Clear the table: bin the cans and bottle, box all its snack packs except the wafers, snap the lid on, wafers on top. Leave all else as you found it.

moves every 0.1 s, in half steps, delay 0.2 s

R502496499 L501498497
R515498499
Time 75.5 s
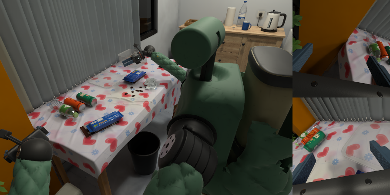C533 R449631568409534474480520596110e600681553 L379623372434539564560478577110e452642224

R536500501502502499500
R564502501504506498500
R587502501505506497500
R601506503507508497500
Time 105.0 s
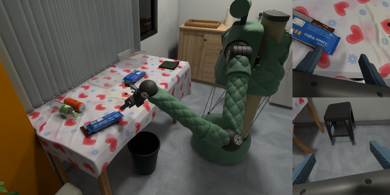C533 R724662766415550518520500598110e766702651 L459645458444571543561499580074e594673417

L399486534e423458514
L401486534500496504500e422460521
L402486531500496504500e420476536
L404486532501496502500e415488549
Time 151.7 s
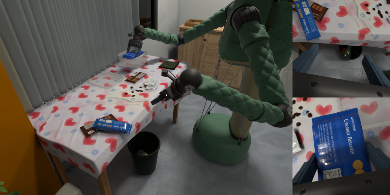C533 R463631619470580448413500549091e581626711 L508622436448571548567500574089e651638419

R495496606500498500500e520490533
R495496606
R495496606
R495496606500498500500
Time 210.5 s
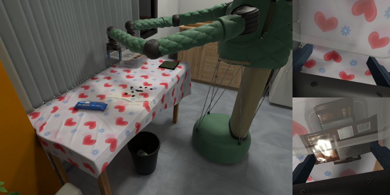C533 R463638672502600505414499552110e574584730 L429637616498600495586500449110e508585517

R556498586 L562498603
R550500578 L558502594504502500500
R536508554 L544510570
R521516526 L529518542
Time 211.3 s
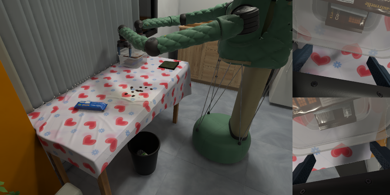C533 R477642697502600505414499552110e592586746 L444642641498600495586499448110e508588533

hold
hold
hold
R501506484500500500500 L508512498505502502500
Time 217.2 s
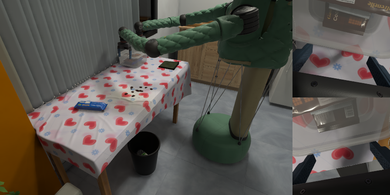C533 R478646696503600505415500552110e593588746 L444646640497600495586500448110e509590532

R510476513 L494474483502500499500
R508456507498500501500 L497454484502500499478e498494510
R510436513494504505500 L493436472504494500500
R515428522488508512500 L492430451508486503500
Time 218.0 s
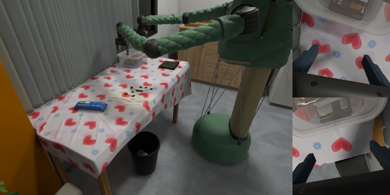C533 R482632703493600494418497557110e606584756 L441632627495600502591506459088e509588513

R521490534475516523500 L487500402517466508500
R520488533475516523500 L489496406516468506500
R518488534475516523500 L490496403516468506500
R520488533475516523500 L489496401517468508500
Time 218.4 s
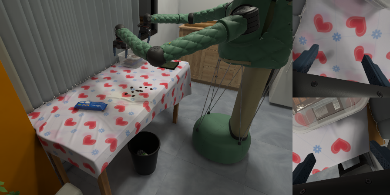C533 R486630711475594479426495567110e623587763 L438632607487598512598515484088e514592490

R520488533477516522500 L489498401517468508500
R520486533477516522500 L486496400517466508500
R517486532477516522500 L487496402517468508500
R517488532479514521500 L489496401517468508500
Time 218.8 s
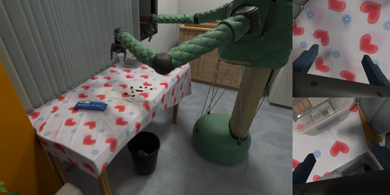C533 R490628718457584467436497576110e639589768 L436632586478596520597520509088e522594470

R514490524484510517500 L488496404517468508500
R510490517488508512500 L488496400519466507500
L488496400517468508500
R503496501 L487496398517468508500
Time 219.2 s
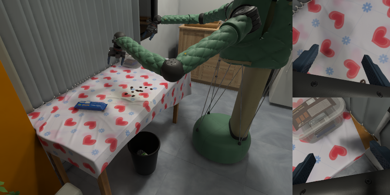C533 R493626724443572461443500582110e650590770 L433631566467591525591523535088e533595452

L486496400517468508500
R502498499 L488498400516468506500
L489496401517468508500
L488494400517466508500
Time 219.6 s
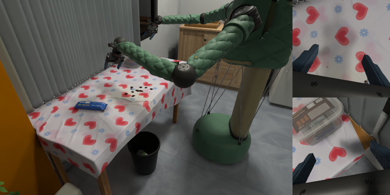C533 R493626725441571461444500583110e651590770 L430631544457586527578521558088e544594438

L489496397517466508500
L489494397517468508500
L490496399517468508500
L488494400517466508500
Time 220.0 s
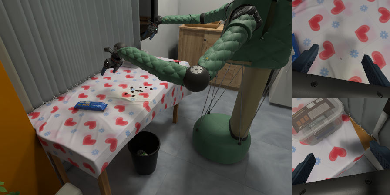C533 R494626725441571461444500583110e650590770 L427631523446580525561516578088e555592426

L488494400515466508500
L490494399515468508500
L491494400515470508500
L490496409514470507500
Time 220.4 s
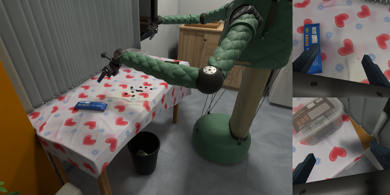C533 R493626725442571461444500583110e650590770 L424630499435573519537508593088e565588417

L493494433512476506500
L497496453509484505500
L499496474504492503500
hold
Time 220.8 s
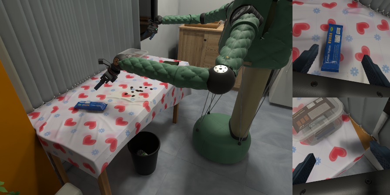C533 R493626725442571461444500583110e650590770 L422630485430570514521501598088e571585412

hold
hold
hold
hold
L504494505
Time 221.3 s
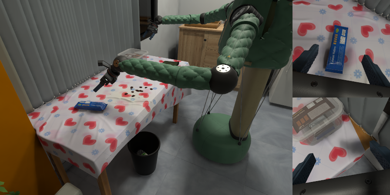C533 R493626725442571461444500583110e650590770 L422630483429569513519500598088e571585412

hold
L504496503
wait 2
L496514502
L490534502
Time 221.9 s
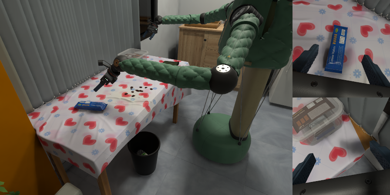C533 R493626725442571461444500583110e650590770 L422630483429569513519500598088e571585412

L482558504500498500500
L475570503e472544533
L470582503e470550539
L469586504501498502500e470556543
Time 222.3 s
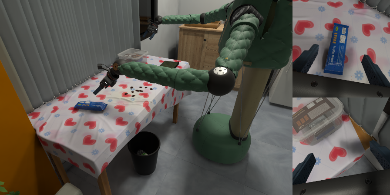C533 R493626725442571461444500583110e650590770 L419639484429569513518500598088e568591416

L466582507e465558548
L461572507
L461554507
L461542507
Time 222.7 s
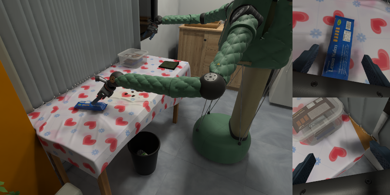C533 R493626725442571461444500583110e650590770 L411657485429569513517500599088e563601424

L469528506
L478518506
L490506502
L498500501
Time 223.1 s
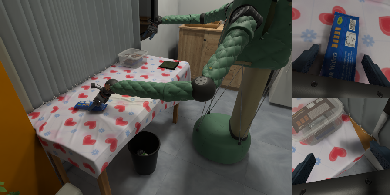C533 R493626725442571461444500583110e650590770 L403666486429569513517500598088e558606430

hold
L504496500500500500467
hold
L502496499
hold
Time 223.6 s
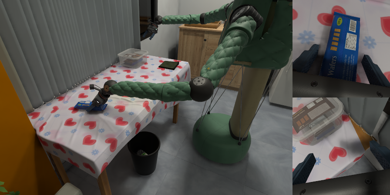C533 R493626725442571461444500583110e650590770 L403667486428569513517500599088e557607431

hold
hold
L503494501
L503476501
L502452499
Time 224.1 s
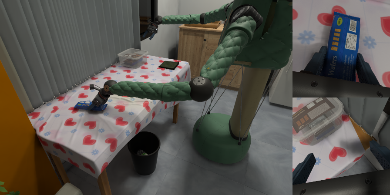C533 R493626725442571461444500583110e650590770 L402667486428569513517500599056e557607431

L502424499
L503412501
L503422501
L503446501
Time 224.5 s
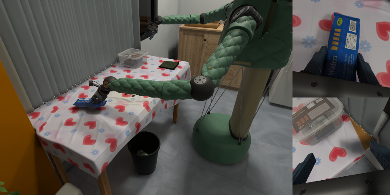C533 R493626725442571461444500583110e650590770 L402656486428569513517500599056e558602428

L501472502
L501488497
hold
hold
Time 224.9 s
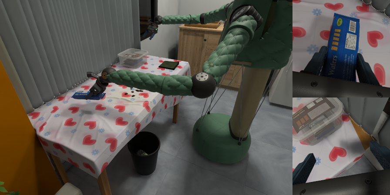C533 R493626725442571461444500583110e650590770 L402647486429569513517500599056e557599427

L503494501
L504494505
L508492523
L517490545500502500500
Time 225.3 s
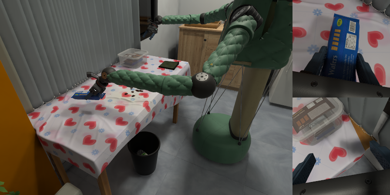C533 R493626725442571461444500583110e650590770 L402647486429569513517500599056e557599427

L526486574500504500500e483512521
L533484593500506500500e481514525
L536482609500508500500e477520531
L536484609500508500500e474524534
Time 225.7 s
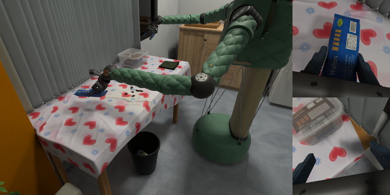C533 R493626725442571461444500583110e650590770 L406646498429569514519500598056e556600429

L534482605500506500500e473524537
L536484605500506500500
L537484606500506500500
L538482608500508500500
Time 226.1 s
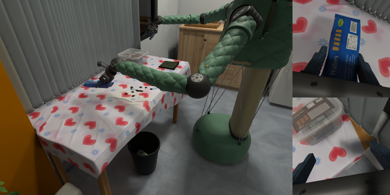C533 R493626725442571461444500583110e650590770 L413643520430569517524500597056e552604434

L534482605501508502500
L535484607501508502500e466524554
L538484608500506500500
L538482608500506500500
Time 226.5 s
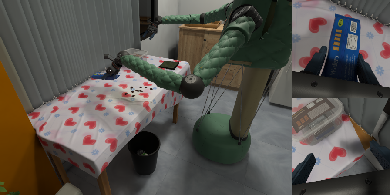C533 R493626725442571461444500583110e650590770 L421640543430569521529500596056e547609443

L538484608502508499500
L535484607500508500500
L535484603500506500500e464520568
L537484606500506500500e463518573
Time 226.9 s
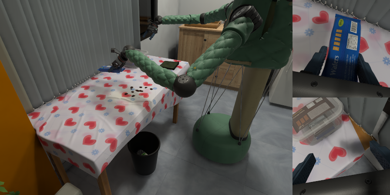C533 R493626725442571461444500583110e650590770 L428638566432569524534500594056e541615454

L535484603500508500500e468520573
L537488606502508499500e469522579
L536490605502506499500e470522581
L536490605501506502500e473520583
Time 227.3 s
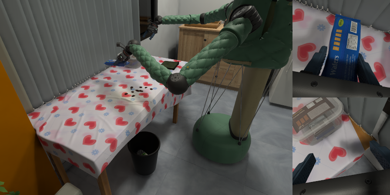C533 R493626725442571461444500583110e651590770 L436635590433569528539500592056e535618468

L538492608501508502500e473520588
L535496603500508500500e477518586
L536496605500506500500e476516591
L536496605500506500500
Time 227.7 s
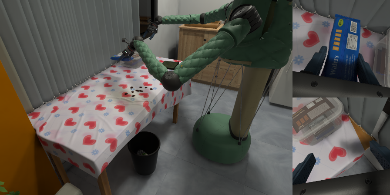C533 R493626725442571461444500583110e651590770 L443634613435569531543500590056e530622484

L536496605500508500500
L538496604501508502500
L540496607503506501500
L537496606502506499500
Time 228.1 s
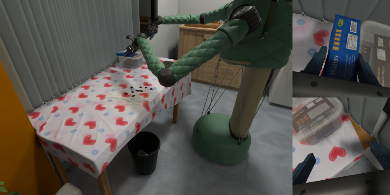C533 R493626725442571461444500583110e650590770 L450634635436569534548501588056e526624502

L536496605500508500500
L534498601500508500500
L528508578
L520520552501502502500
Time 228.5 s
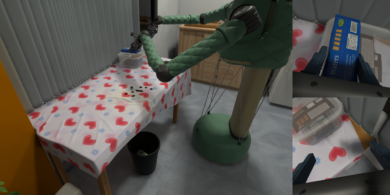C533 R493626725442571461444500583110e650590770 L458634659438569538552500585056e525626521

L512528525501502502500
L505524506500502500532
L500514496
hold
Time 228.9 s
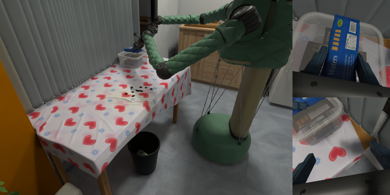C533 R493626725442571461444500583110e650590770 L461639669439569539554500584056e526628527

hold
hold
hold
hold
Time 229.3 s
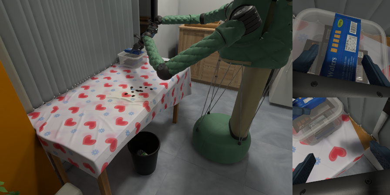C533 R494626725442571461444500583110e650590770 L461641669439569539554500584088e526628527

hold
hold
L502496495
hold
L500498496
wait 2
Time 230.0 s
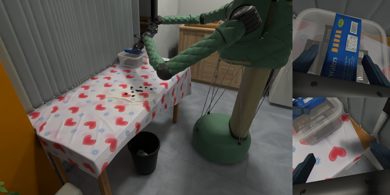C533 R493626725442571461444500583110e650590770 L461641668439569539554500584088e526628527

L510476493
L520452486502500499522e490484498
L534430477e486478489
L547420469500500500500
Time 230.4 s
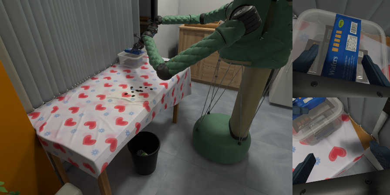C533 R493626725442571461444500583110e650590770 L463637667439569539554500584088e525627525

L564424459
L574434450
L579444447
L576450451
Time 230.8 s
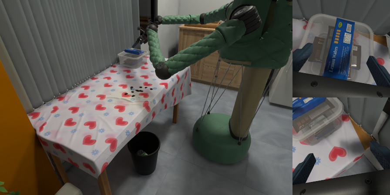C533 R494626725442571461444500583110e650590770 L475622659439569539554500584110e524624519

L562460462
L543474473
L520488486
L508494494
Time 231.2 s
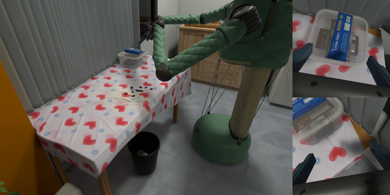C533 R494626725442571461444500583110e650590770 L488613651439569539554500584110e524624513

hold
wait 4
L502498499
hold
hold
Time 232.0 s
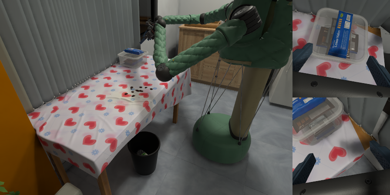C533 R493626725442571461444500583110e650590770 L489613651439569539554500584110e524624513

hold
hold
hold
hold
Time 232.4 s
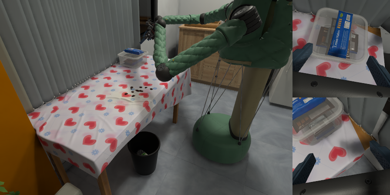C533 R493626725442571461444500583110e650590770 L489613651439569539554500584110e524624513

hold
hold
hold
hold
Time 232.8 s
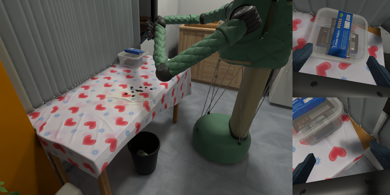C533 R493626725442571461444500583110e650590770 L489613651439569539554500584110e524624513

done
